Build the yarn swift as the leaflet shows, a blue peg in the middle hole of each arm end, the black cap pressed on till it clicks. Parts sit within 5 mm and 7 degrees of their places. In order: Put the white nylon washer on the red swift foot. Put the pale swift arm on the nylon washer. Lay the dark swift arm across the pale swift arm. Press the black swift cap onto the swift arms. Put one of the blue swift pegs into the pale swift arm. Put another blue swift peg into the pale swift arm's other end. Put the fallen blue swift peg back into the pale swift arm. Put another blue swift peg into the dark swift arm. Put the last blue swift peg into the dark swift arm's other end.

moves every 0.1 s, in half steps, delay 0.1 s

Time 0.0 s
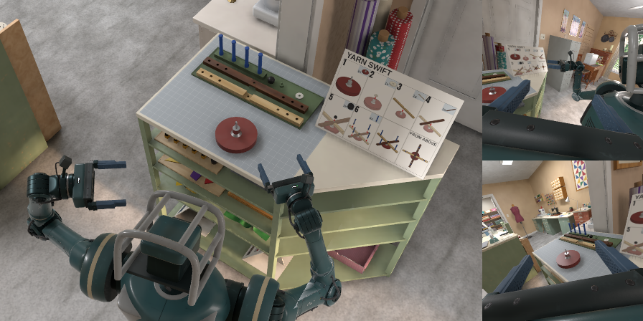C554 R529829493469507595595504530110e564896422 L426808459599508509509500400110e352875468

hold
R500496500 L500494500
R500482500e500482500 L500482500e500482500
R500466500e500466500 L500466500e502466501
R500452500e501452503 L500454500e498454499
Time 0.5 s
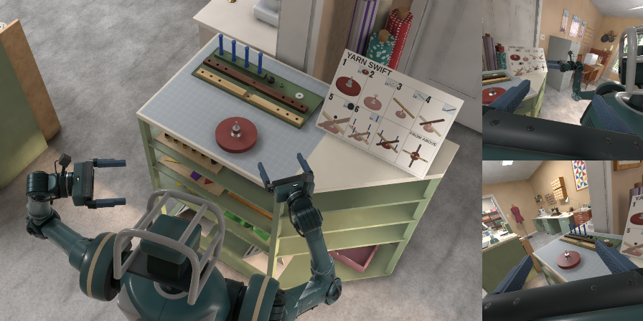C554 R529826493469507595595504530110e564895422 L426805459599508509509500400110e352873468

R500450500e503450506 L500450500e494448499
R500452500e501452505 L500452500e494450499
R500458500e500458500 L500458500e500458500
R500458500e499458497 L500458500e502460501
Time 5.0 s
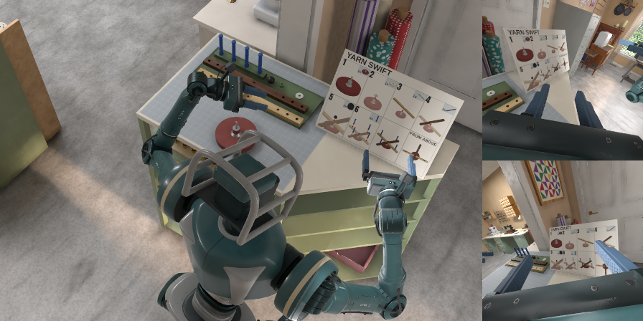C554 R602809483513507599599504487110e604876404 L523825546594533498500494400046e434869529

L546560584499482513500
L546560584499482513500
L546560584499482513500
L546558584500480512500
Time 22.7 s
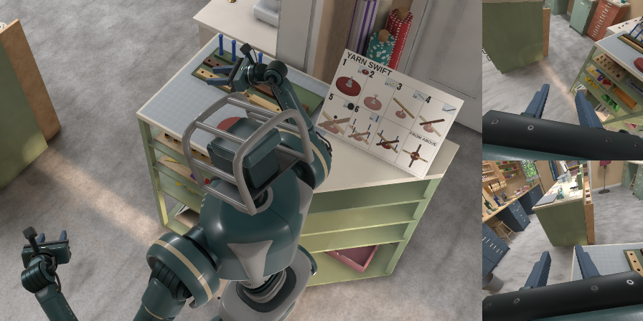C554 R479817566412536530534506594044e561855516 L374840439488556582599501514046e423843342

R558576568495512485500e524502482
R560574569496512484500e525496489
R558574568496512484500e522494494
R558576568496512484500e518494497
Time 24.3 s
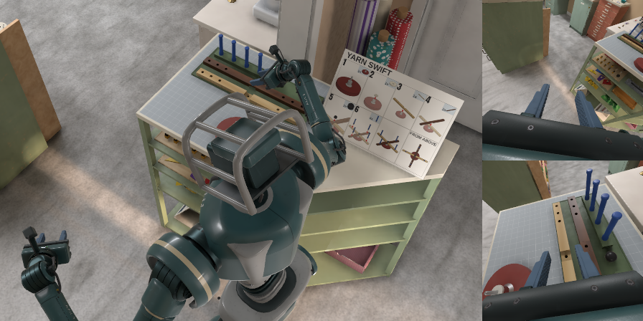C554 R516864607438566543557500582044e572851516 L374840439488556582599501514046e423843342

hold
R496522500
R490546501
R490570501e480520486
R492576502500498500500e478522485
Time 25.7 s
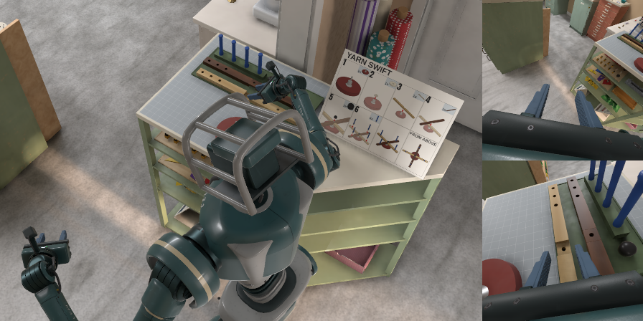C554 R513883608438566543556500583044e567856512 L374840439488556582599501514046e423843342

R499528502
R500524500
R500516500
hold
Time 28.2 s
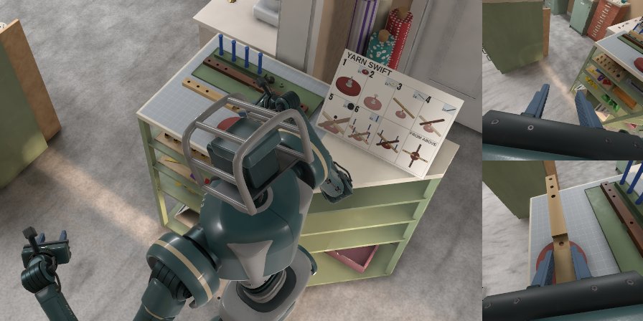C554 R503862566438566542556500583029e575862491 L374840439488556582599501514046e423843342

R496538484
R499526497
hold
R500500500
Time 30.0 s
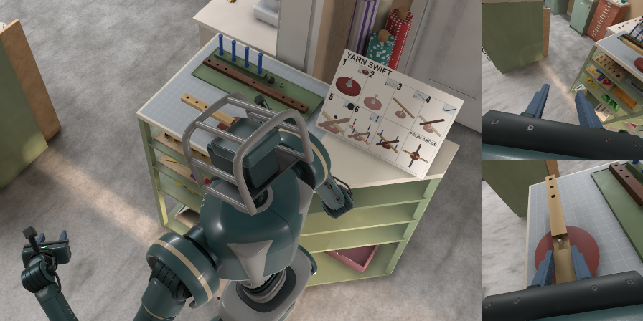C554 R502877563437565542556501583029e575864479 L374840439488556582599501514046e423843342

hold
hold
hold
R500496500
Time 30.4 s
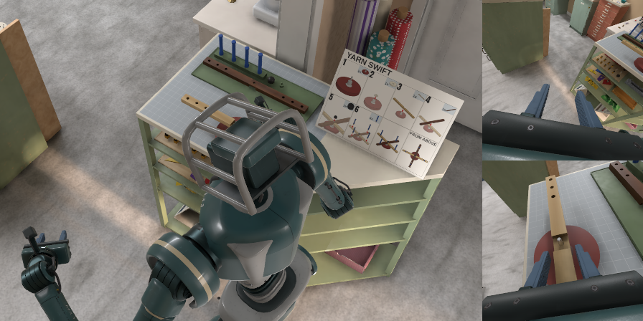C554 R502878563437565542556501583044e575864478 L374840439488556582599501514046e423843342

R500476500
R503456506
R511450534
R519458564
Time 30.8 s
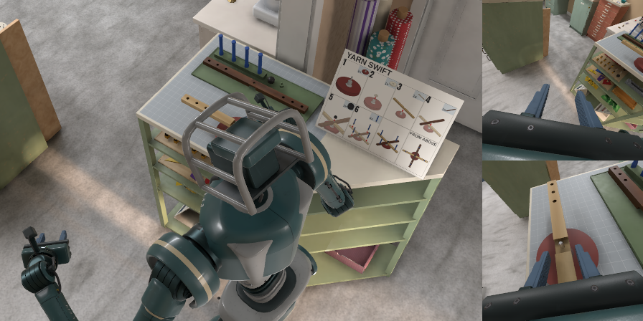C554 R502873563437565543556501583044e575864481 L374840439488556582599501514046e423843342

R525478588e495486573
R530500600e491484568
R533510604e490482566
R533510604
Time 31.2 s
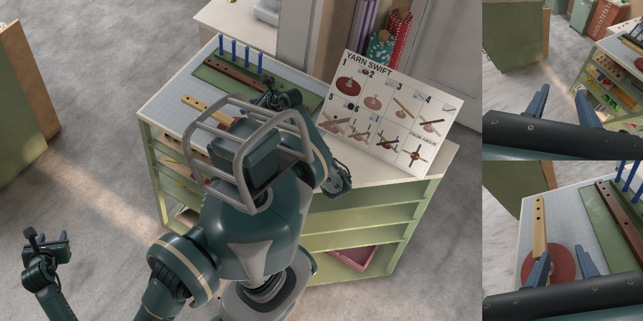C554 R507868580437565542556501583044e575860495 L374840439488556582599501514046e423843342

R531510603503502499500
R531512603
R532512601
R530516600e470466568
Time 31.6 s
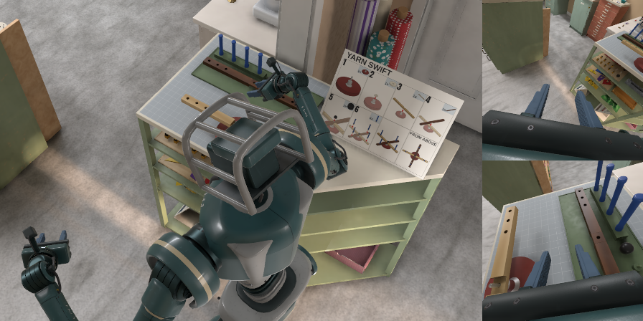C554 R514871602437565543557501582044e572855510 L374840439488556582599501514046e423843342

R526534587e463472557
R520552566
R511556536
R504546514
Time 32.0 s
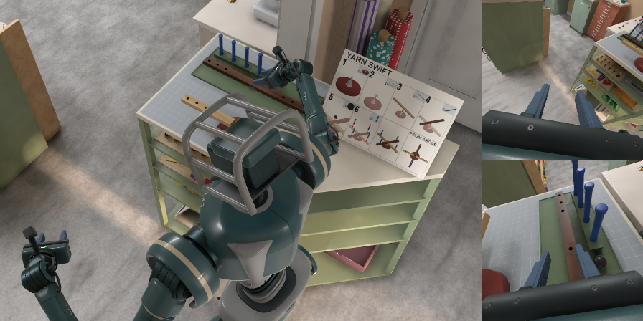C554 R519877621437565543557501582044e566848523 L374840439488556582599501514046e423843342

R500528500
R500510500
hold
hold
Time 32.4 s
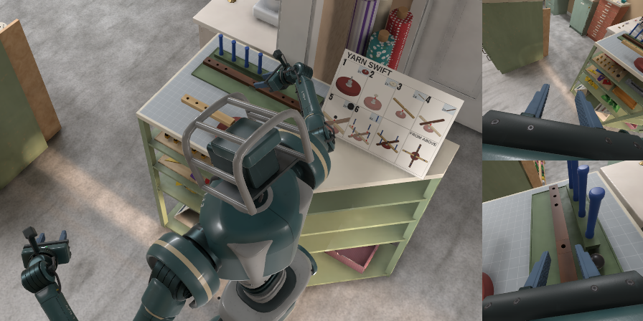C554 R520883622437565543557500582044e564848524 L374840439488556582599501514046e423843342

R500510500
R500520500501500503500
R499528502
R499528502500500500500
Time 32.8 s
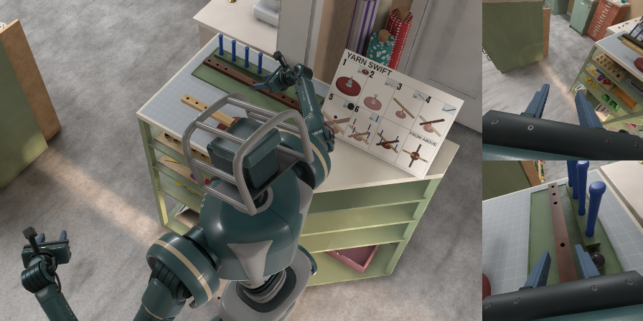C554 R520885622437564543557500582044e563848524 L374840439488556582599501514046e423843342

R500524500
R501516498
hold
R500502500
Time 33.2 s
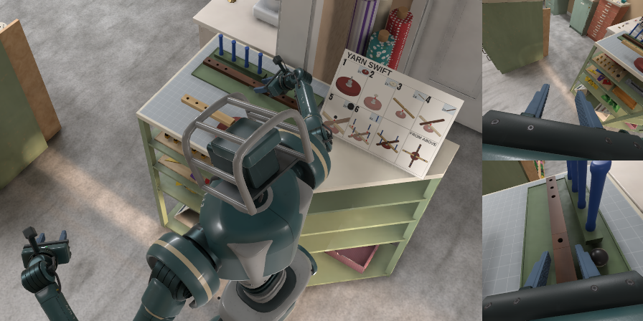C554 R520890623437564543557500582044e562849524 L374840439488556582599501514046e423843342

R500502500500500500460
R500500500500500500460
R500500500500500500460
R502500501500500500466
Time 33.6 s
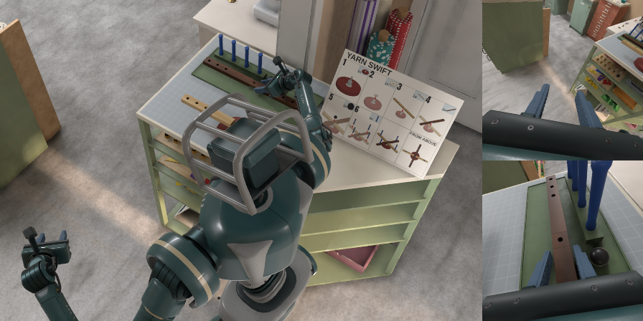C554 R520891623437564543557500582034e562849524 L374840439488556582599501514046e423843342

hold
hold
R500496500
R500476500
R500450500e510496499
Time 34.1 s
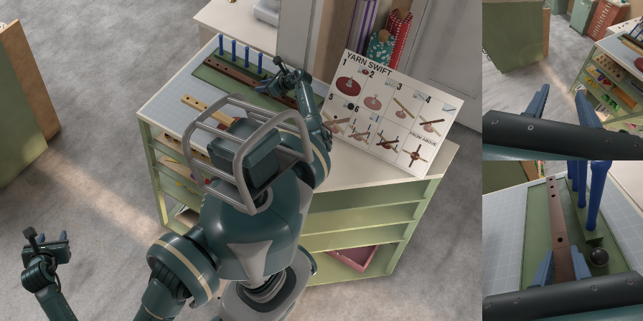C554 R520890623437564543557500582029e562849524 L374840439488556582599501514046e423843342

R499422497500498500500e515492502
R497404494502494501500
R493396484502486501500
R485402473499476502500
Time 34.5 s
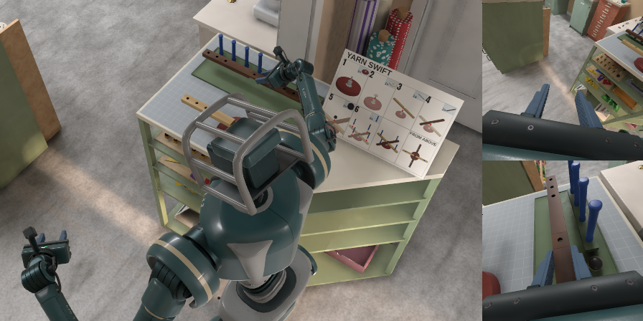C554 R520879622437565543556500583029e565847524 L374840439488556582599501514046e423843342

R481424464499468502500
R479446460502464501500
R480466459502464501500e499488511
R481476457500464500500
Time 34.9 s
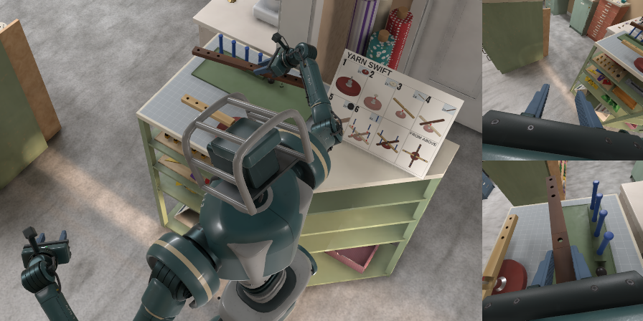C554 R516860615429564528537500593029e569841528 L374840439488556582599501514046e423843342

R481486457500462500500
R483494458500462500500
R483498458499464502500
R484498456499464502500
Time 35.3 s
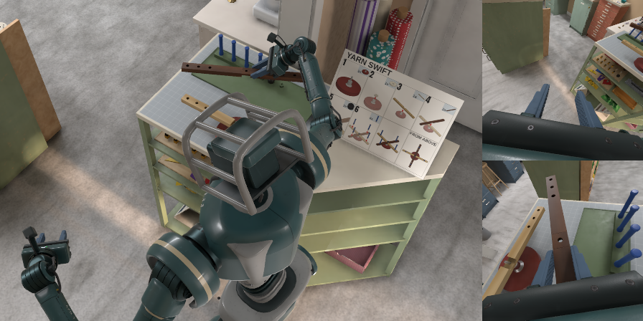C554 R513856606424565507510500600029e568839530 L374840439488556582599501514046e423843342

R484498456500464500500
R485500457500464500500
R485500457500464500500
R485500457500464500500
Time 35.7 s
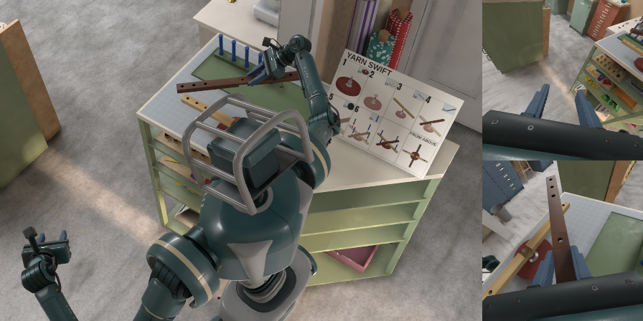C554 R509856597425565487483500599029e567837532 L374840439488556582599501514046e423843342

R485500457502462501500e493486512
R485498457501462503500e499480513
R487498458499464502500e499480513
R486498460500464500500e496482511
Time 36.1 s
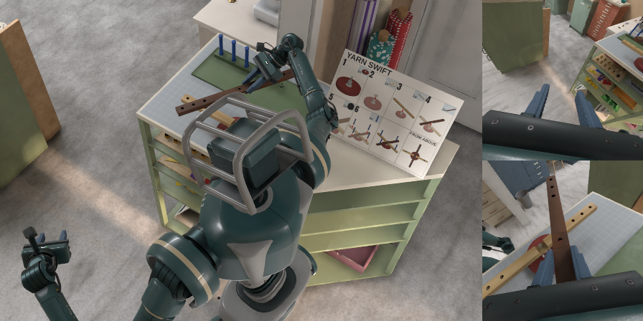C554 R506856587431564467456500590029e565834535 L374840439488556582599501514046e423843342

R487500458500464500500e493484512
R489500459500464500500e493482512
R489502459500464500500e489484512
R488508461500464500500e487488511
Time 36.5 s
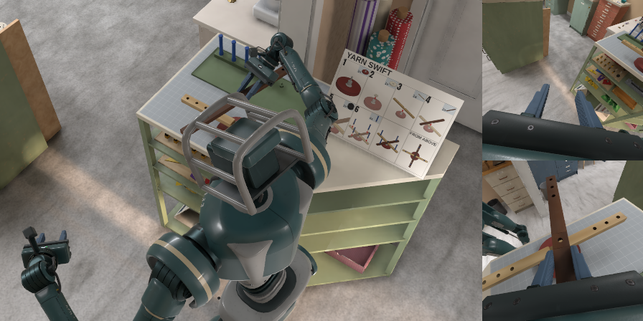C554 R503856578443564449434500575029e564830537 L374840439488556582599501514046e423843342

R489532466500470500500e489492507
R493554473500478500500e493498505
R497554485499488502500e495498504
R500544496e498498503
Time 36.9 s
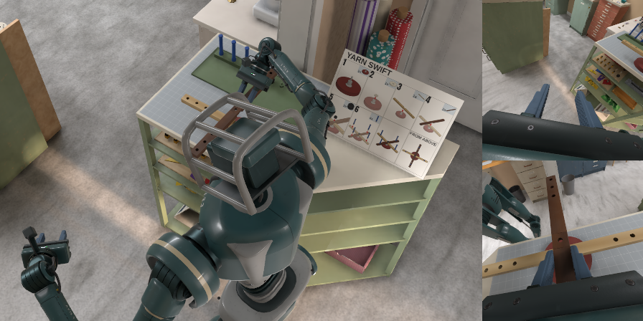C554 R501863571456565438419500558029e562828539 L374840439488556582599501514046e423842342

R499524502500500500500e498496503
R500508500
hold
hold
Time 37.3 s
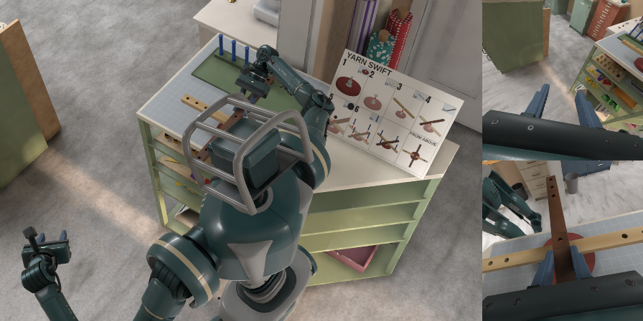C554 R501869571457564437417500556029e561828539 L374840439488556582599501514046e423843342

R503500499498500499500
R503502499
R503506499498500499500
R500508500
